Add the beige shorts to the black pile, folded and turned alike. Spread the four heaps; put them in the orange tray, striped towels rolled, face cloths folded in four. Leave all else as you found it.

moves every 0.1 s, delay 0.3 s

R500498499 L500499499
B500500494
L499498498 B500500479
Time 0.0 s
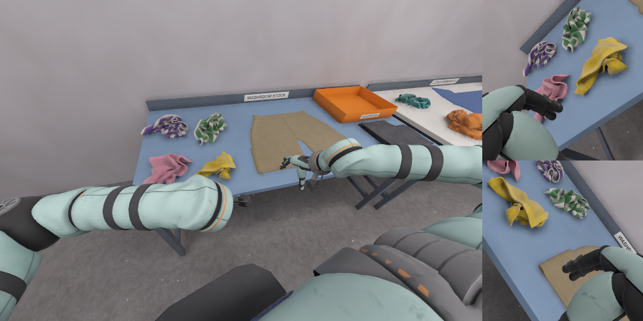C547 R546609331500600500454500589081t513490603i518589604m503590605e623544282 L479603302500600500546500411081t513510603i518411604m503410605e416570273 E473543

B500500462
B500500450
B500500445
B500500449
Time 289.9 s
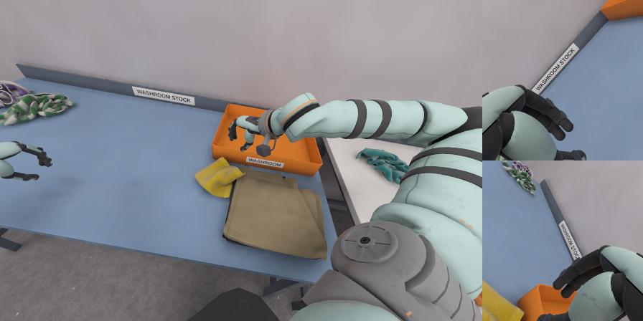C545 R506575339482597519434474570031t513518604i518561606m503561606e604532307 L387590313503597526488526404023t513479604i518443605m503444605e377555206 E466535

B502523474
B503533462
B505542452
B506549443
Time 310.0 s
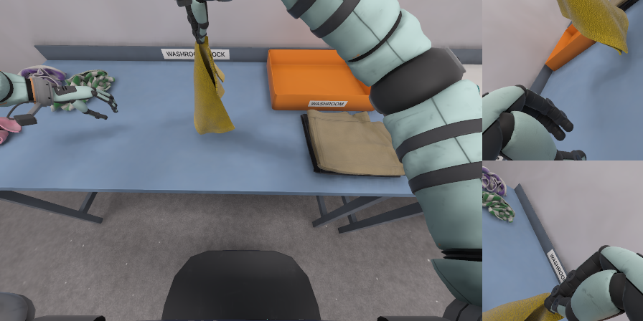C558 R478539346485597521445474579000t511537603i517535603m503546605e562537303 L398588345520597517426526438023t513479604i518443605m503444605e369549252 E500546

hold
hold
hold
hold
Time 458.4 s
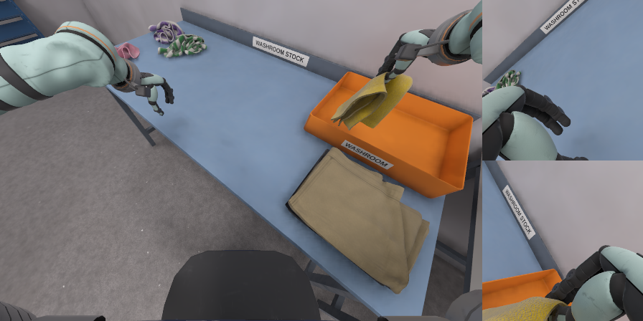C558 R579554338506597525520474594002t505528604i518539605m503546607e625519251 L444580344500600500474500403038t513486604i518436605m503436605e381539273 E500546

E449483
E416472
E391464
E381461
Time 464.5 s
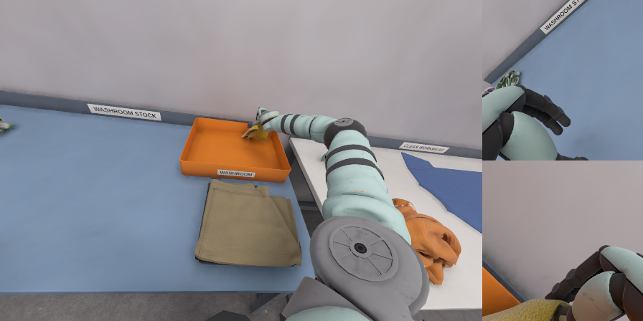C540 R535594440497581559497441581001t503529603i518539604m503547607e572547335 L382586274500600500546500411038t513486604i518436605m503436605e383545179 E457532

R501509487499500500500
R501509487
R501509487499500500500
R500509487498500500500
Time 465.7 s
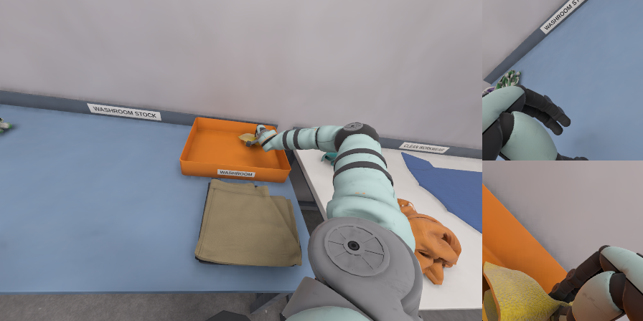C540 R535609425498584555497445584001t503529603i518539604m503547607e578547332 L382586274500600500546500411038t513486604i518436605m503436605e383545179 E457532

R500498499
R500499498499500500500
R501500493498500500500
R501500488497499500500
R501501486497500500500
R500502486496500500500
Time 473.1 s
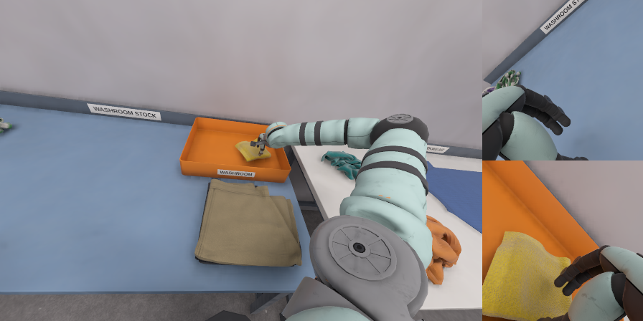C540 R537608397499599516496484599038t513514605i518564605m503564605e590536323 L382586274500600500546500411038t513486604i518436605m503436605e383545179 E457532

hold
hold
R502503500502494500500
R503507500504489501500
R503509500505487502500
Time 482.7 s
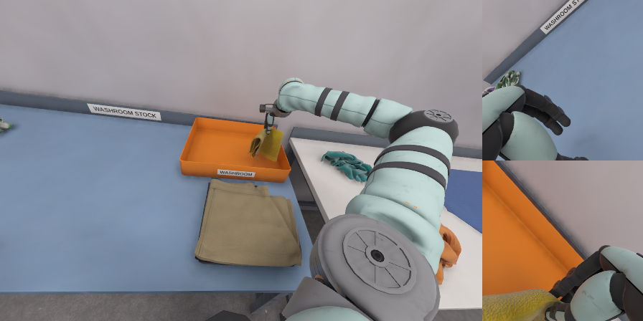C540 R537580392500600500496500600004t509529605i518544606m501546605e593530318 L382586274500600500546500411038t513486604i518436605m503436605e383545179 E457532

hold
hold
hold
hold
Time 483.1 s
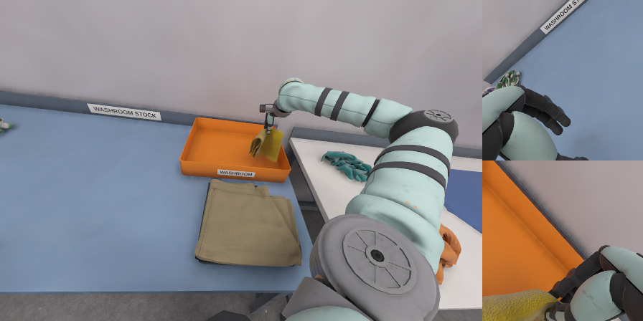C540 R537580392500600500496500600004t509529605i518543606m501546605e593530318 L382586274500600500546500411038t513486604i518436605m503436605e383545179 E457532

hold
hold
hold
hold
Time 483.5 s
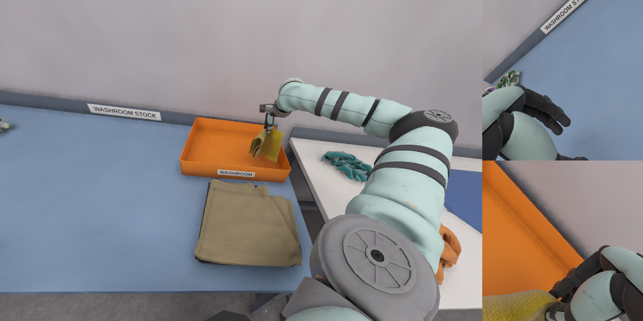C540 R537580392500600499496501600004t509528605i518543606m501546605e593530318 L382586274500600500546500411038t513486604i518436605m503436605e383545179 E457532

hold
hold
hold
hold
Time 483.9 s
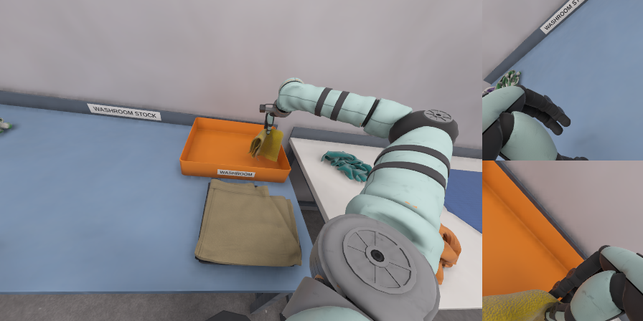C540 R537580392500600499496501600004t509528605i518543606m501546605e593530318 L382586274500600500546500411038t513486604i518436605m503436605e383545179 E457532

hold
hold
hold
hold
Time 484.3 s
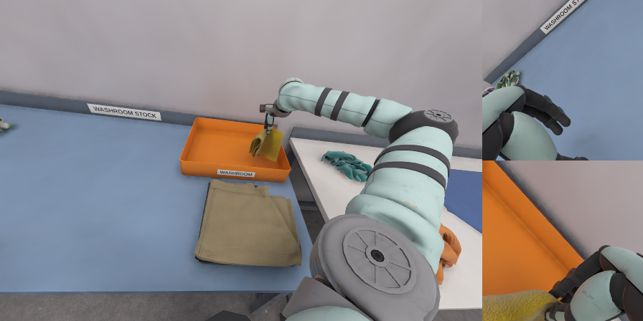C540 R537580392500600499496501600004t509528605i518543606m501546605e593530318 L382586274500600500546500411038t513486604i518436605m503436605e383545179 E457532

hold
R501505498
R501512497
R501515497
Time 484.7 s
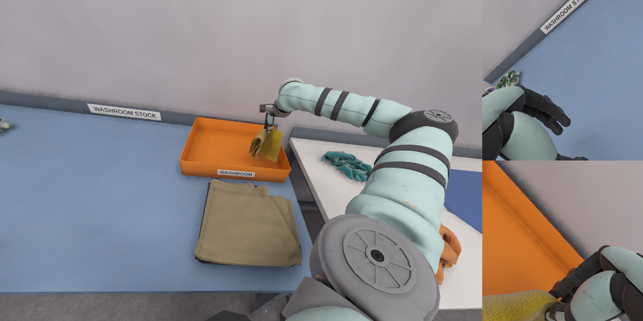C540 R537580392500600499496501600004t509528605i518543606m501546605e593530318 L382586274500600500546500411038t513486604i518436605m503436605e383545179 E457532

R501515498
R501514502
R500514507
R500513509
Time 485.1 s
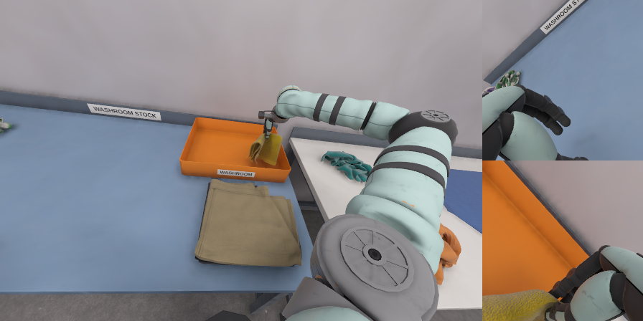C540 R538586392500600499496501600004t509529605i518543606m501546605e594531318 L382586274500600500546500411038t513486604i518436605m503436605e383545179 E457532

R500512509
R500511510
R500508511499500500500
R499507511
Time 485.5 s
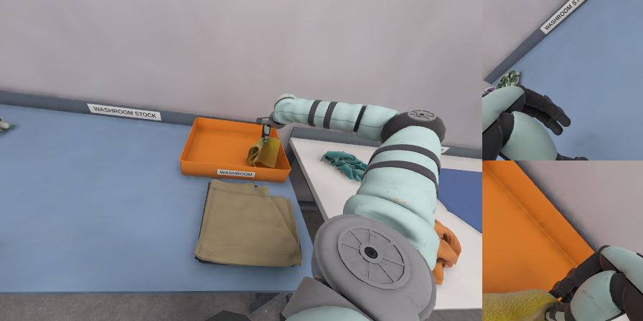C540 R538593395500600499496501600004t509528605i518543606m501546605e592532320 L382586274500600500546500411038t513486604i518436605m503436605e383545179 E457532

R499507512499501500500
R500508512499500500500
R500508512499500500500
R500507512499500500500
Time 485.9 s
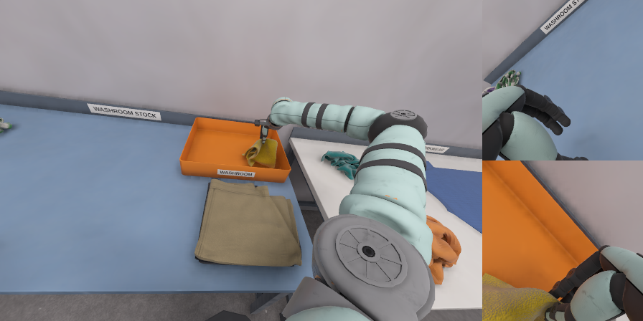C540 R537597400500600498495502600004t509528605i518543606m501546605e588534324 L382586274500600500546500411038t513486604i518436605m503436605e383545179 E457532

R500508512
R499509512499500500500
R499508513
R500508513499500500500
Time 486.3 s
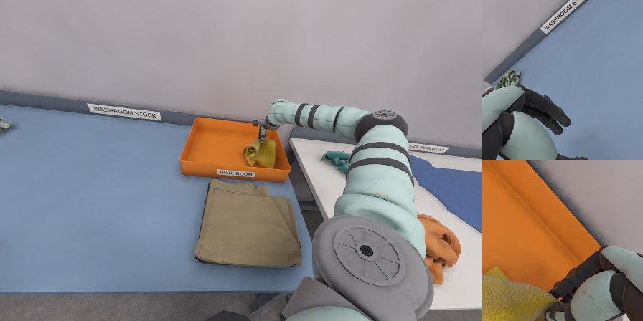C540 R537602407500600495496505600004t509528605i518543606m501546605e583537328 L382586274500600500546500411038t513486604i518436605m503436605e383545179 E457532

R500508511
R499504506
R500500501
hold
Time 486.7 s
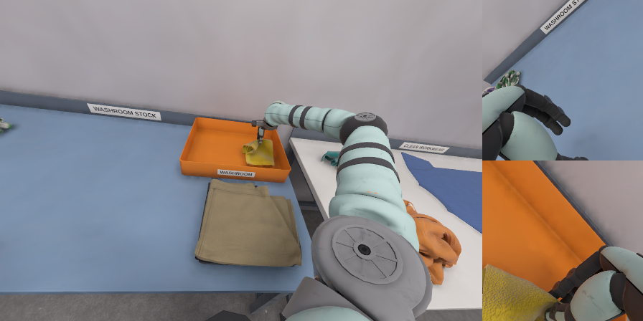C540 R537607413500600493496507600004t509528605i518543606m501546605e578541332 L382586274500600500546500411038t513486604i518436605m503436605e383545179 E457532

hold
hold
hold
R500499499
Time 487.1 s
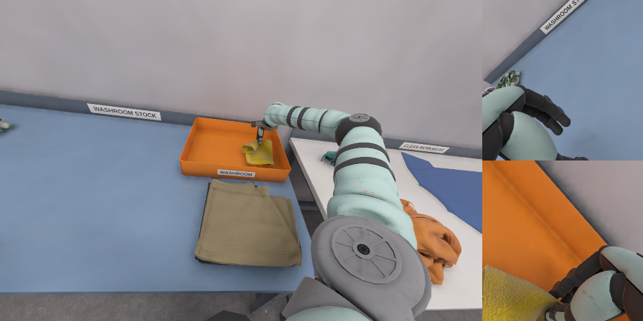C540 R537608414500600493496507600004t509528605i518543606m501546605e576542333 L382586274500600500546500411038t513486604i518436605m503436605e383545179 E457532

R500502503498503500500
R500506507496505500500
R500508509496506499500
R501508509497506499500
R501508509497506500500
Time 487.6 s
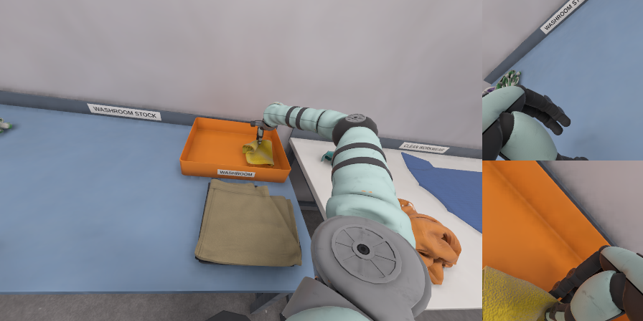C540 R537609415499600492498508600004t509528605i518543606m501546605e575543333 L382586274500600500546500411038t513486604i518436605m503436605e383545179 E457532

R500507508497506500500m503488494
R500508508496507500500
R500509508495508501500
R500509508495508501500
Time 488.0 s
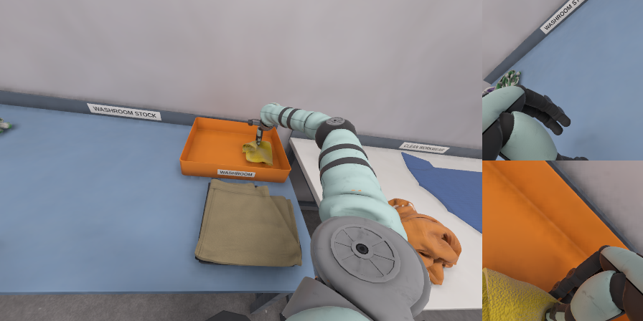C540 R537614420498599485508515598004t509528605i518542606m501546604e567548337 L382586274500600500546500411038t513486604i518436605m503436605e383545179 E457532

R501509506496507500500t510543475
R501505501498504500500
R500501498
hold
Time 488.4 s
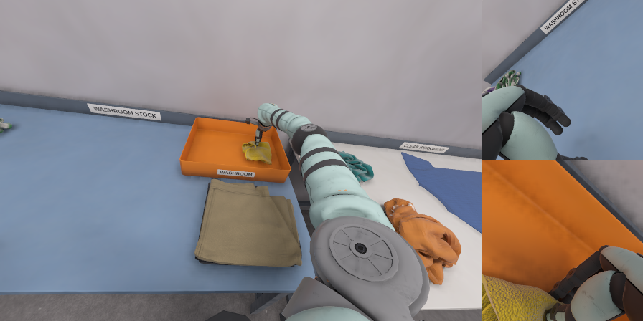C540 R537618424495597477519523595004t508528605i518542605m501546604e555556340 L382586274500600500546500411038t513486604i518436605m503436605e383545179 E457532

hold
hold
Ri497474484
Rt509536482i498480489m503492496
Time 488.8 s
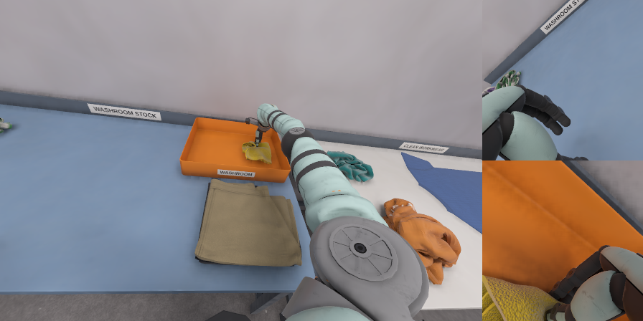C540 R537619425494597476521525595004t508528605i518542605m501546605e548559341 L382586274500600500546500411038t513486604i518436605m503436605e383545179 E457532

Rt506514494i500500498m502504499
Rt505490500i500519501m501516501
Rt505483499i500522500m501519500
Rt505480500i499523498m501519500
R500498497500500500500t503482499i499514498m501510500
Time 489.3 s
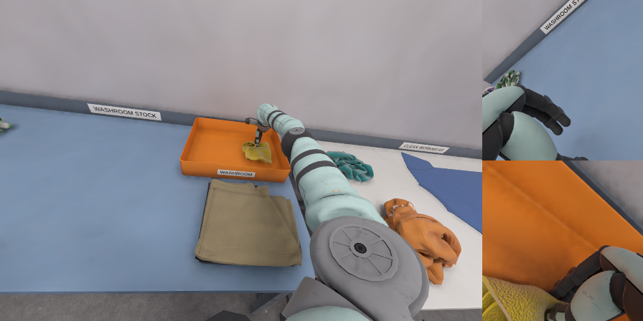C540 R537619425494597476521524595005t508528605i518543606m503548605e548559340 L382586274500600500546500411038t513486604i518436605m503436605e383545179 E457532

R500497497t502488499i500505499m500503500
Rt501492499i500500501
Rt499501500m500498500
Rt498506501
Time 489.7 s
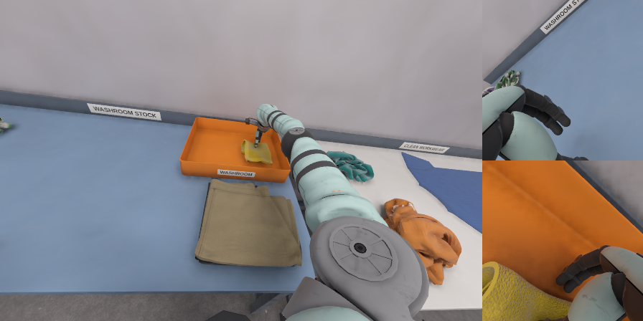C540 R537620424494597476521525595047t514509604i517568604m504569605e548559340 L382586274500600500546500411038t513486604i518436605m503436605e383545178 E457532

Ri500499500
hold
hold
hold
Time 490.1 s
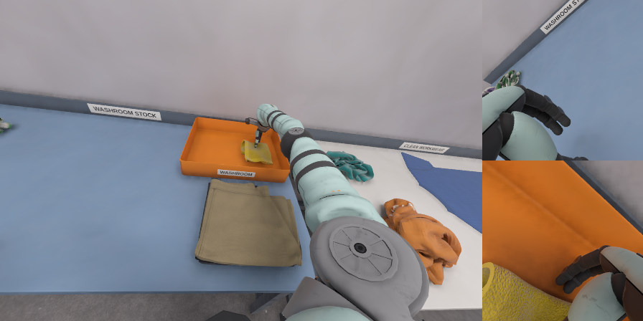C540 R537620425494597476521525595048t513507604i517568606m504567605e548560340 L382586274500600500546500411038t513486604i518436605m503436605e383545178 E457532

Rt500501500
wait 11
R501489496502498499500
R501480495504497499500
R502476494505497500500
R501476493505496500500e519477497
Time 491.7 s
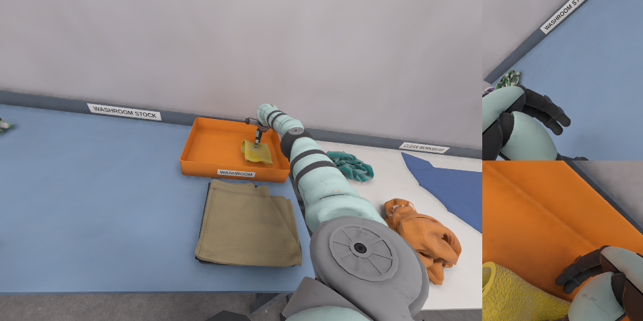C540 R537619424495597476521524595043t513511604i517567605m504567605e548560340 L382586274500600500546500411038t513486604i518436605m503436605e383545178 E457532

R500474487505494499500e525474492
R499473480506493499500
R499472476507491500500
R499471475507491500500
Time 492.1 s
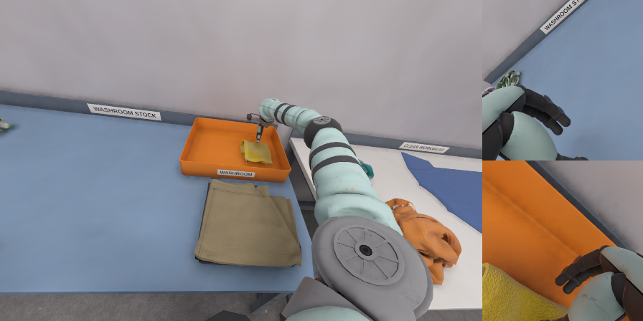C540 R537610423497599484515517597043t513512604i517567605m504567605e560549339 L382586274500600500546500411038t513486604i518436605m503436605e383545178 E457532

R499471475507491500500
R498473476506491500500
R497477475503493500500
R496481474501495500500
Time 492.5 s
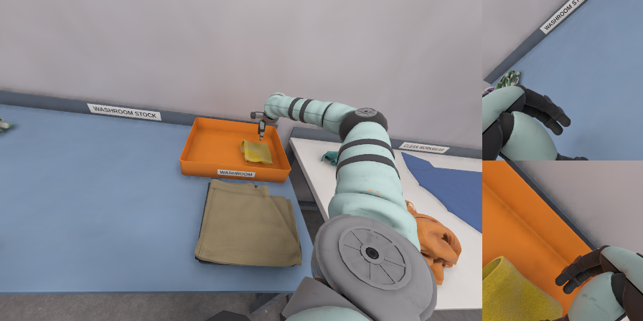C540 R537598413500600495502505600043t513512604i517567605m504567605e576538332 L382586274500600500546500411038t513486604i518436605m503436605e383545179 E457532

R496482473500496500500
R496483473499496500500
R496483473499496500500
R496483475499497500500
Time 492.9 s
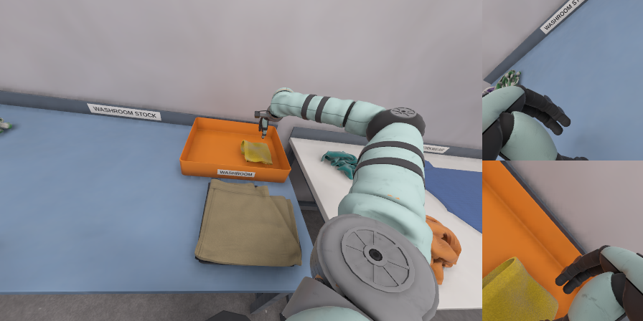C540 R535589402500600501493499600043t513512604i517567605m504567605e587533324 L382586274500600500546500411038t513486604i518436605m503436605e383545179 E457532

R497489485499498500500
R499495495
hold
hold
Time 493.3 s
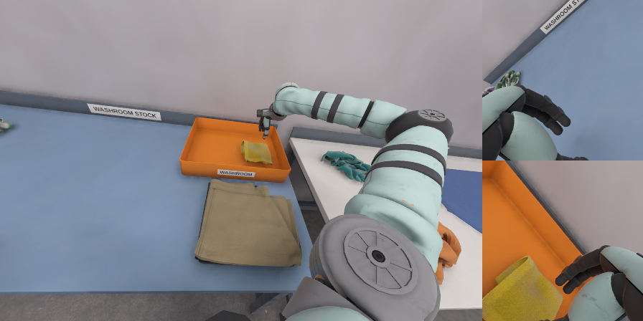C540 R534583392500600500488500599043t513512604i517567605m504567605e592531319 L382586274500600500546500411038t513486604i518436605m503436605e383545179 E457532

R502510511505501501500
R505522523511502501500
R506527528513503501500
R505528529513503501500
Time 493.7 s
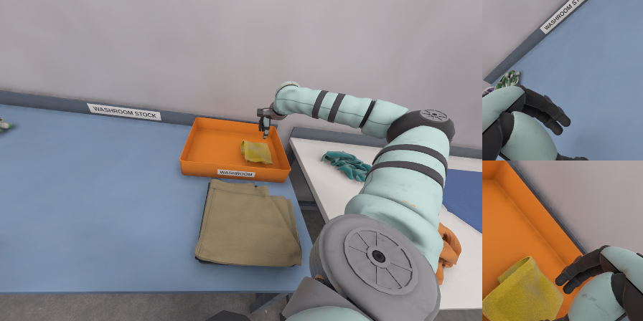C540 R534583392500600501487499599043t513512604i517567605m504567605e593531318 L382586274500600500546500411038t513486604i518436605m503436605e383545179 E457532

R505527529513503501500
R506527528514503501500
R506526528514503501500
R505526526512503501500
